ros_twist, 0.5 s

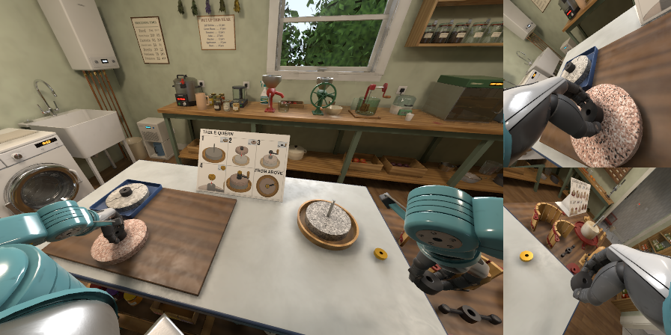R 459 -178 178, 0 0 -100, 44 -90 0, 33, tips 15 22 124, 23 70 125, 6 71 125. L 186 613 60, 0 0 -100, -54 -84 0, 36, tips 15 -21 124, 24 -72 125, 6 -72 125. Base. Head 32 34. Camera 130 47 562, 70 44 -56, 53 -85 0

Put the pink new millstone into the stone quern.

right_twist: {linear: {x: 0.000, y: 0.000, z: 0.000}, angular: {x: 0.00, y: 0.00, z: 0.00}}
right_gripper: {position: 0.018}
right_thumb: {thumb_x: -0.003, thumb_y: 0.000, thumb_z: -0.002}
right_index: {index_x: 0.000, index_y: 0.000, index_z: 0.000}
right_middle: {middle_x: 0.000, middle_y: 0.000, middle_z: 0.000}
left_twist: {linear: {x: 0.000, y: 0.000, z: 0.009}, angular: {x: 0.00, y: 0.00, z: 0.00}}
left_gripper: {position: 0.018}
left_thumb: {thumb_x: 0.005, thumb_y: -0.051, thumb_z: -0.022}
left_index: {index_x: -0.003, index_y: 0.028, index_z: -0.007}
left_middle: {middle_x: -0.002, middle_y: 0.028, middle_z: -0.010}
cmd_vel: {linear: {x: 0.000, y: 0.000}, angular: {z: 0.000}}
head: {pan: 0.00, tilt: 0.00}
